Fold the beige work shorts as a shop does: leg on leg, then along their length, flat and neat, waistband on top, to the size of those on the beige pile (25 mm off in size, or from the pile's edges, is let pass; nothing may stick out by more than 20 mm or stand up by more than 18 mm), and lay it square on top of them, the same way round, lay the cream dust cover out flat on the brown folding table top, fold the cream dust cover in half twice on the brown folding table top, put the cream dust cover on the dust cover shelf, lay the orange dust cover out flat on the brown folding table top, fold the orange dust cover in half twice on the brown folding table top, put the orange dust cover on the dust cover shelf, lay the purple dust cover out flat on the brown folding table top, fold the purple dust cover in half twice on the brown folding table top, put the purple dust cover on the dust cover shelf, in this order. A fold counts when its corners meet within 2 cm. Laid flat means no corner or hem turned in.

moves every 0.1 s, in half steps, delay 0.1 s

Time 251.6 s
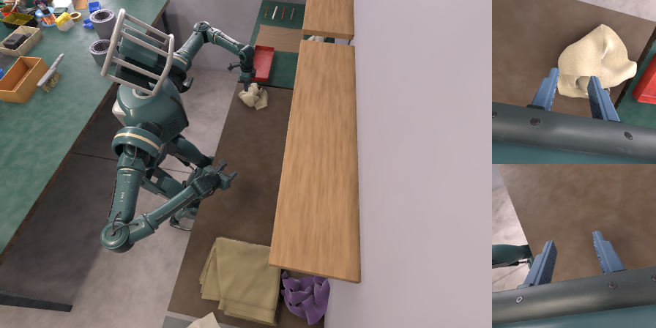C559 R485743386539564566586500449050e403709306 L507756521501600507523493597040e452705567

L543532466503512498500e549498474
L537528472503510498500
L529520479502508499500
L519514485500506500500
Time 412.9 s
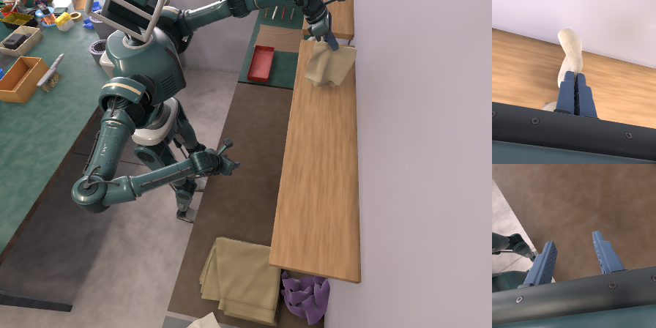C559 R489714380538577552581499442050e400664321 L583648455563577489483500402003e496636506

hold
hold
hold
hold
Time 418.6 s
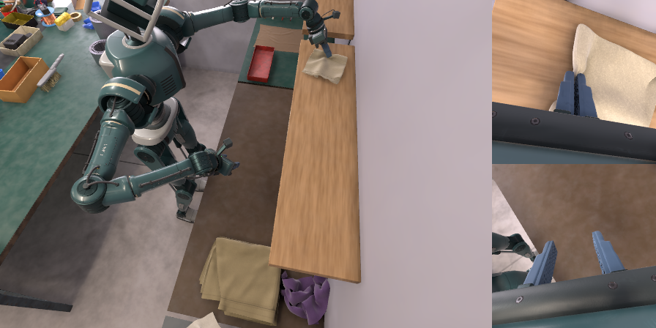C559 R489714380538577552581499442050e400664321 L594689502556581482482491402003e496661540

hold
L503502501500500500500
hold
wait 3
L500500500500500500500
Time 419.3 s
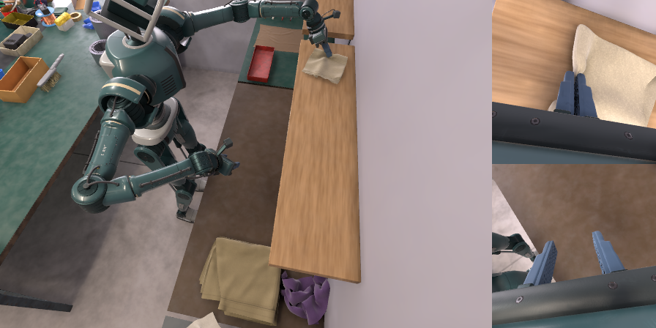C559 R489714380538577552581499442050e400664321 L594689502556581482482491402003e496661540

hold
hold
hold
L501508502501500502523
L500512504504500502500
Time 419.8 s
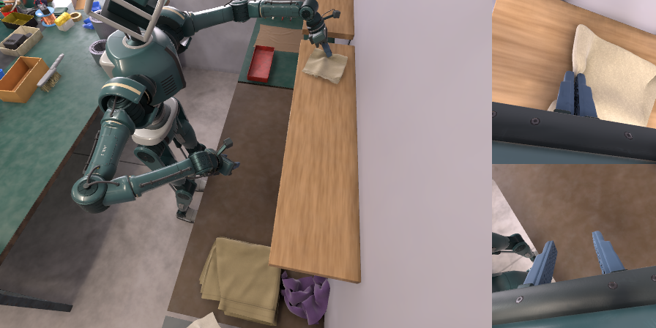C559 R489714380538577552581499442050e400664321 L594689502556581482482490402004e496661540

hold
L501500502501500502500
hold
hold
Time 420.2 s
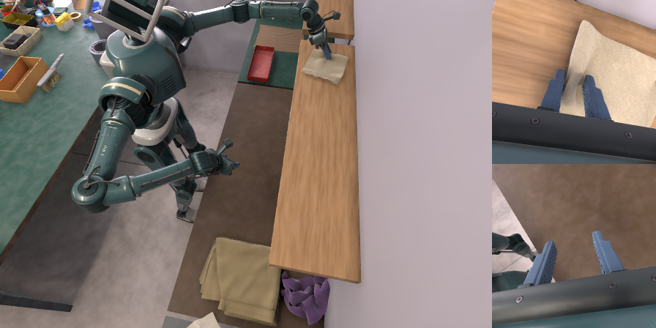C559 R489714380538577552581499442050e400664321 L594690503554582483482492402026e497661540

hold
L501500502
hold
hold
hold
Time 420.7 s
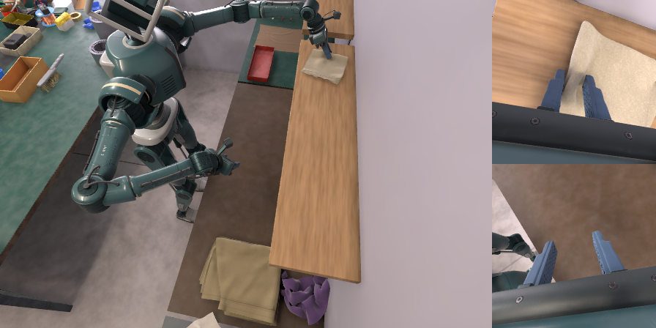C559 R489714380538577552581499442050e400664321 L595690503554582483482492402026e497661540

L500494504
L503486510
L503474512502498499500
L502466511
L496462509
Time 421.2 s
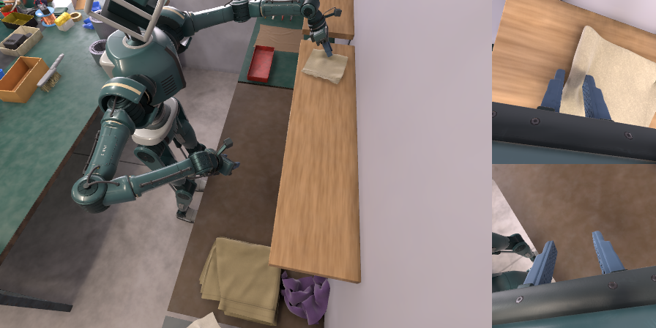C559 R489714380538577552581499442050e400664321 L595686505555582484483492402026e497658539

L491462505
L486464504
L483464503
L483468503
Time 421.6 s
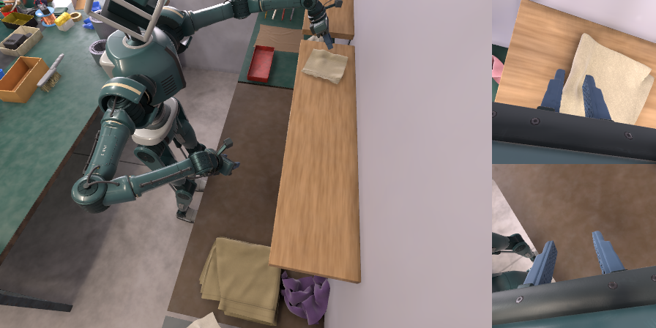C559 R489714380538577552581499442050e400664321 L592677506555582484483493402026e496655541

L485472502
L489480502
L494488501
L498494501
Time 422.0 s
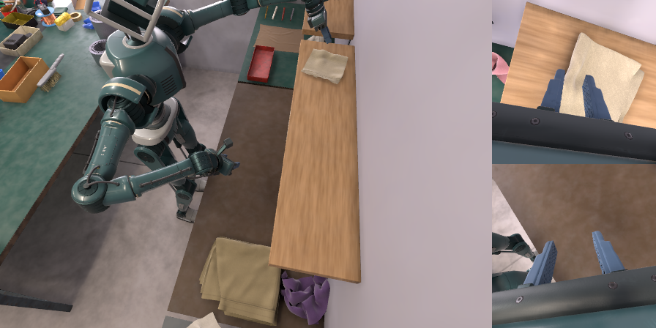C559 R489714380538577552581499442050e400664321 L590673506555582484483493402026e495653542

hold
hold
hold
R503484510502502499490
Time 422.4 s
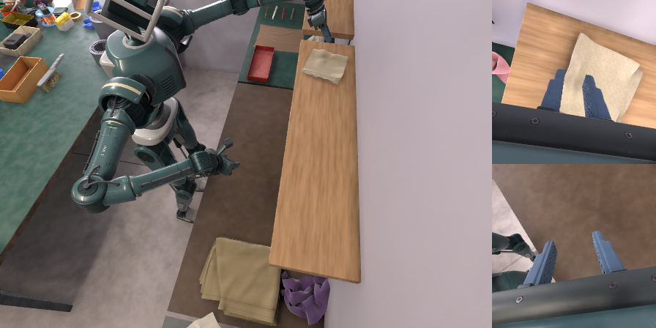C559 R489714380538577552581499442050e400664321 L590672506555582484483492402026e495653542

R509468520
R516450535503502498500
R523438547505504497500
R529436555505506497500
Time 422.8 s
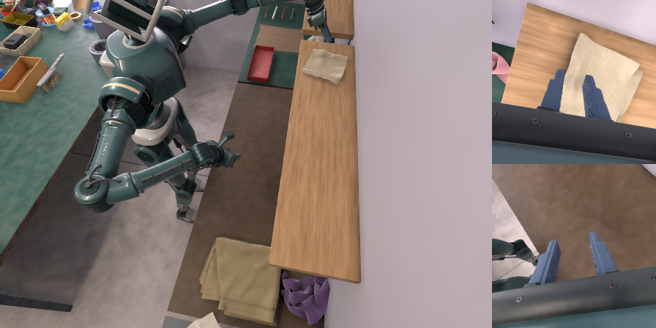C559 R492704387540575553580500440040e404662321 L590672506555582484483493402026e495653542

R533442557505506497500
R538448561505504497500
R541454562505504497500
R544460565504506495500e572468516
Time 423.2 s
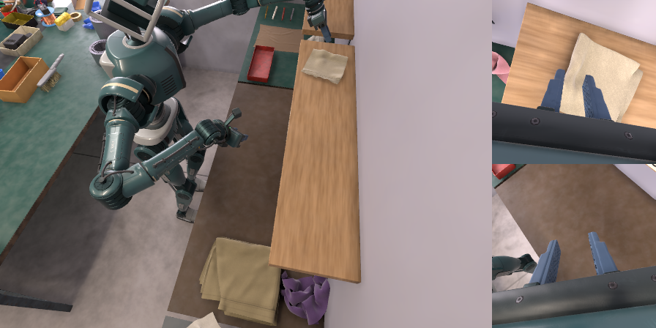C559 R500692401544572554577501437040e418658323 L590672506555582484483493402026e495653542

R545466566506506494500e573468522
R546474568504504495500e571470523
R548480567503504498500
R551484568503504498500
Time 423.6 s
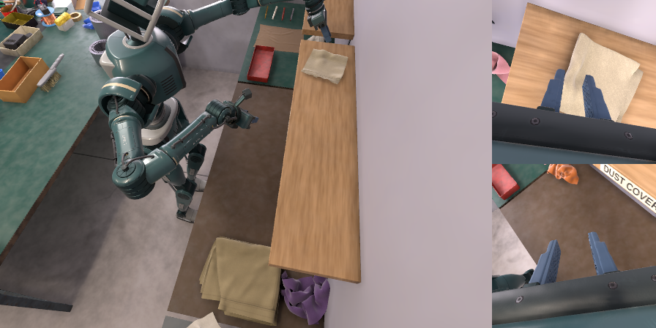C559 R510686416547569554575501434040e434651329 L590672506555582484483493402026e495653542

R552488569502504496500
R553488568502504496500
R555488567502504496500e566476550
R555490567502504496500
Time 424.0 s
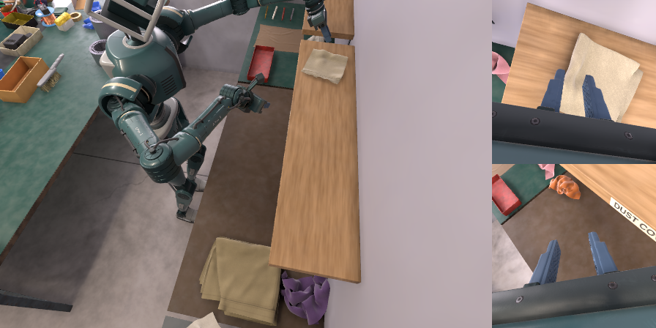C559 R521684431550567554573500432040e450646339 L590672506555582484483493402026e495653542

R553490568502504496500
R554494566502504499500
R553496564502504499500
R549498557e545494557
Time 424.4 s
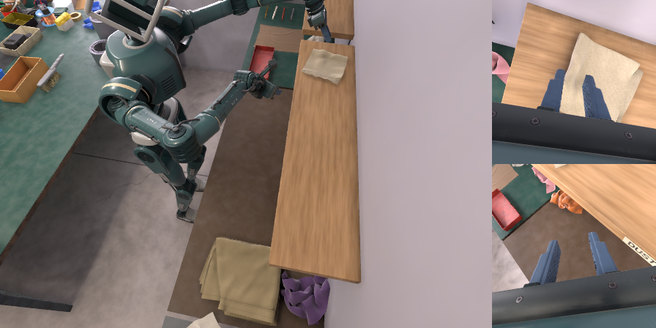C559 R533682446552566554571501430040e463644353 L590672506555582484483493402026e495653542

R542498549502502496500e534492550
R531498538e525498539
R521500525502502499500
R511500512500502500500
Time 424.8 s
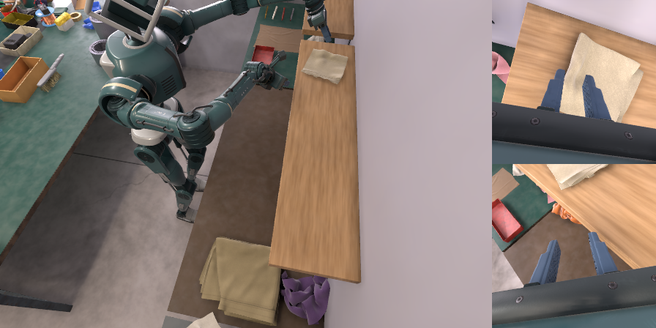C559 R540682455554565554570501429040e469644362 L590672506555582484483493402026e495653542

hold
hold
hold
L492502491500502500516
L485502481502504499500
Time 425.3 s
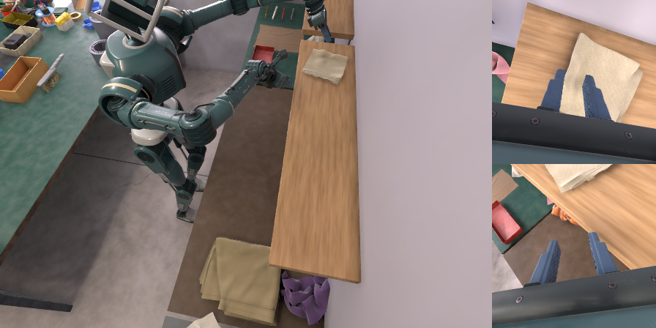C559 R540682455554565554570501429040e470644363 L590672506555582484483492402026e495654543

L479504471504504500500
L475506464505506501500e498496504
L472508459505508501500
L470506460504508500500
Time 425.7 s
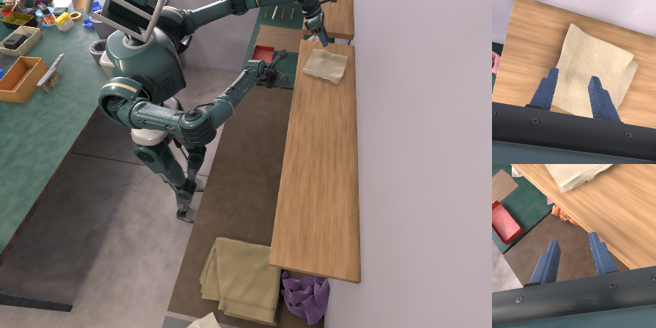C559 R540682455554565554570500429040e470643363 L585673499554583484479496402042e494653544

L468508461507508500500
L468510461507508500500
L470510460507510500500
L473512460510512501500
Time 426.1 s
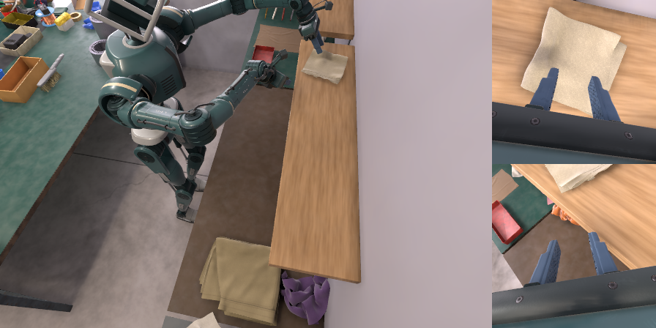C559 R540682455554565554570501429040e470644363 L578675490553583485473501404042e494654544

L473516460507512500500
L471522461505512501500
L474528467503514501500
L479532471500516500500
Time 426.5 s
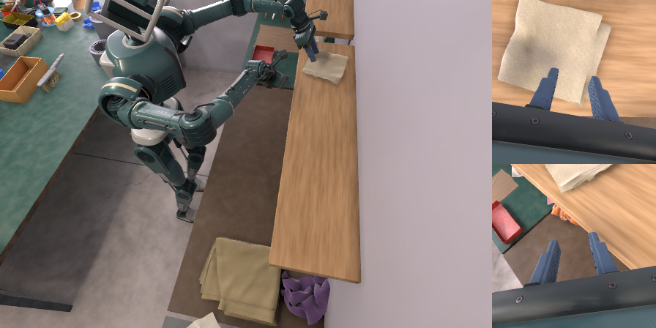C559 R540682455554565554570501429040e470644363 L572679482552584485464505407042e495656543

L487536482500512500500
L495534491
L498528497
L499522498e499500503
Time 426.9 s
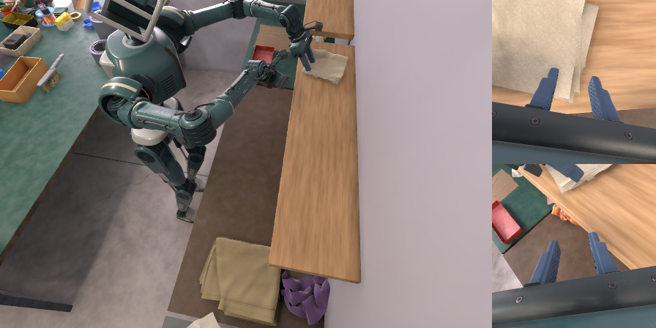C559 R540682455554565554570501429040e470644363 L570687478551584482458506409042e495659544

Le498496504
hold
L500500500
hold
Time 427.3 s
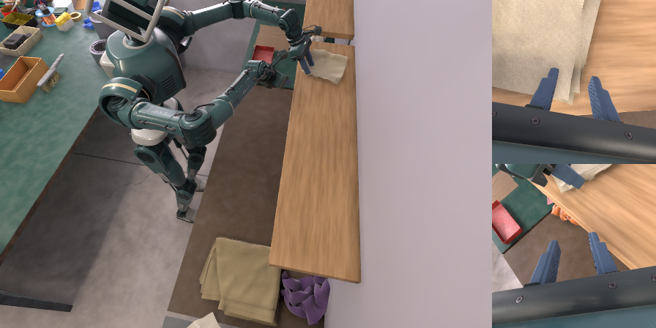C559 R540682455554565554570501429040e469644363 L570689478551584482458506409042e494659544

hold
L500502500
L501506502
L501512502501502502500
L499514503
L498510501
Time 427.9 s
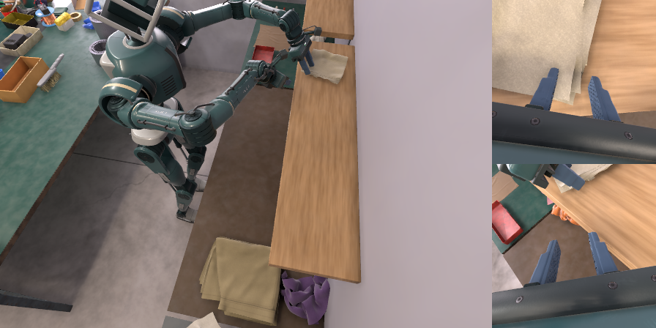C559 R540682455554565554570500429040e469644363 L570690479550585482457506410042e494660544

L500506500
L500502500
hold
hold
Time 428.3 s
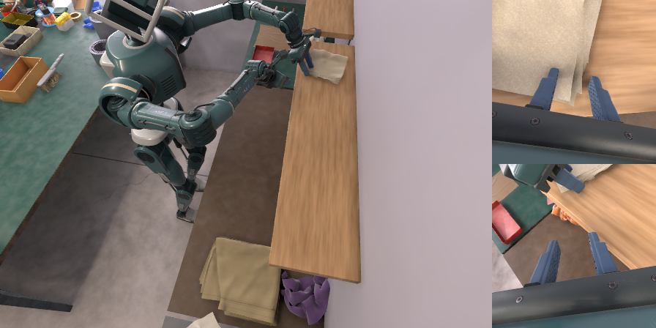C559 R540682455554565554570501429040e469644363 L570691479550585482457506410042e494660544

hold
hold
L501498502
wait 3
L500502500
L500504500
L500506500
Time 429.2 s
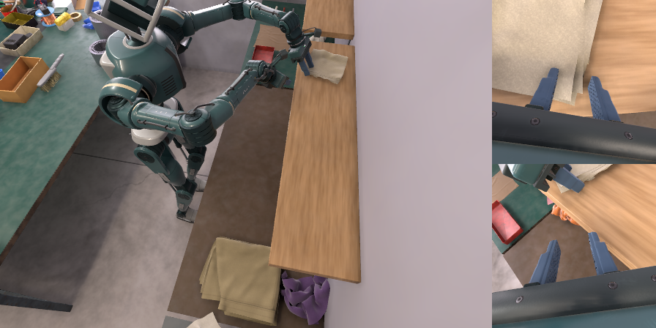C559 R540682455554565554570501429040e469644363 L570691479550585482457506410042e494660545

L500506500
L500506500
L500508500
hold
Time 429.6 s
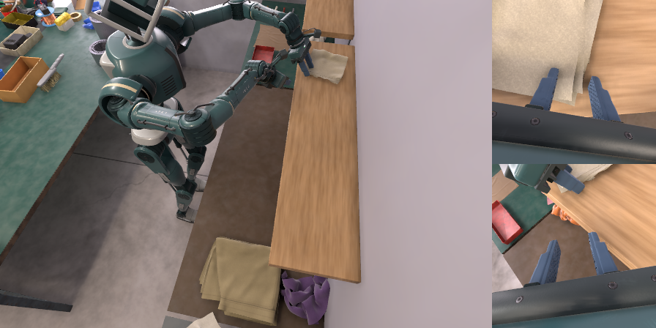C559 R540682455554565554570500429040e469644363 L570692479550584482457506410042e494660545

hold
L500508500499500503497
L501508502
L501508502501500502497
L501508502
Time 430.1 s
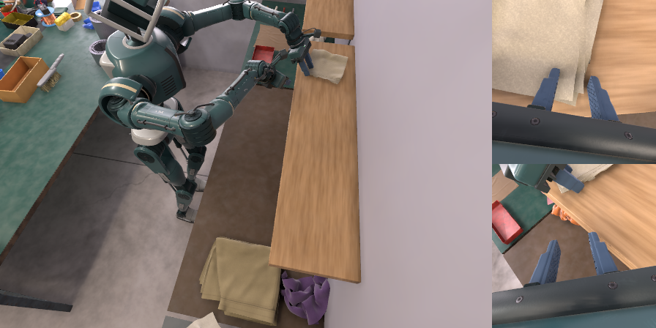C559 R540682455554565554570500429040e469644363 L570692479550585481457506410037e494661545

L500508500501500502497
L501508502
L501508502498500501497
L501508502
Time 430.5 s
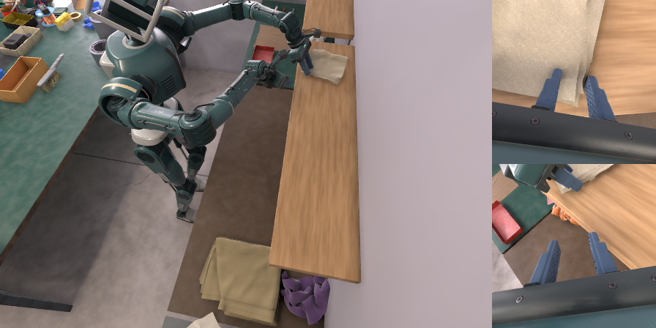C559 R540682455554565554570500429040e469644363 L570692480550585482457506410032e494661545

L501508502499500503497
hold
L501508502501500502497
hold
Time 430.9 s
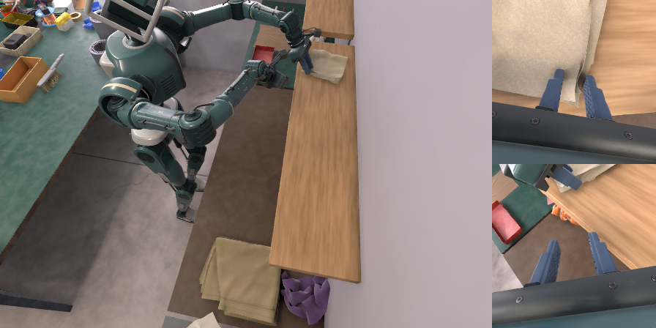C559 R540682455554565554570500429040e469644363 L570692480550585482457506410027e494661545

L501508502499500503497
L502508503
L502508503500500500497
hold
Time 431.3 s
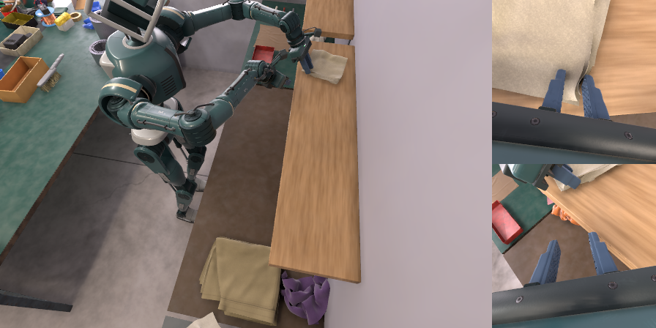C559 R540682455554565554570500429040e469644363 L570692480550585481457505410022e494661546

L501508502501500502497
L502508503
L503510501501500502497
L502508503
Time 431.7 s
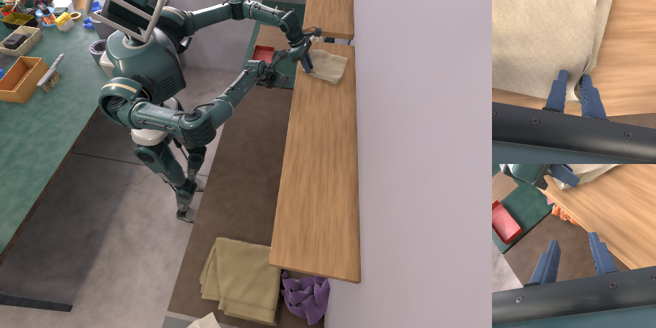C559 R540682455554565554570500429040e469644363 L570692481550585482457506410017e494661546

L501508502499500503497
L504510502
L502510503501500502497
L502508503
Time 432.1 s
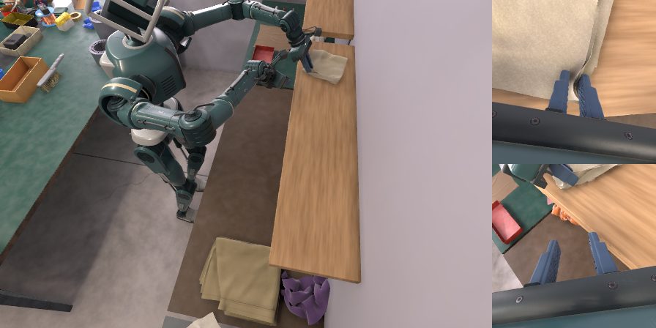C559 R540682455554565554570500429040e469644363 L571692481550585481457505410013e494661546

L502508503501500502497
L502510503
L502510503500500500497
L503508505
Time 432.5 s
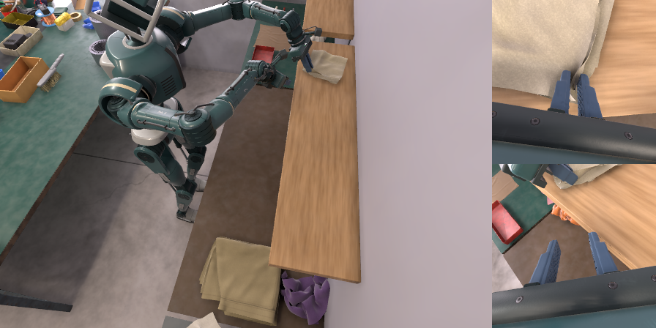C559 R540682455554565554570500429040e469644363 L571692481550585481457505410009e494661546

L503508505501500502497
L503510505
L502510503
hold
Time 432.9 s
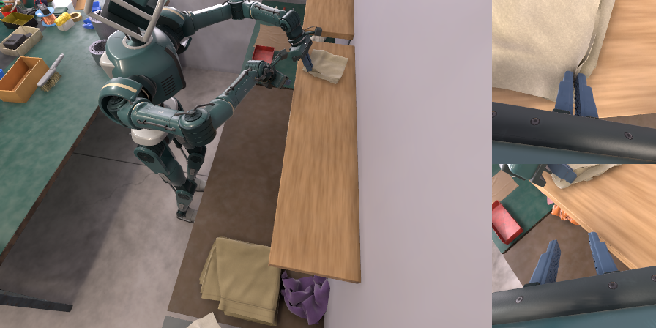C559 R540682455554565554570500429040e469644363 L571692482550584481457505410005e494661546

L503508505501498502497
hold
L501510502
hold
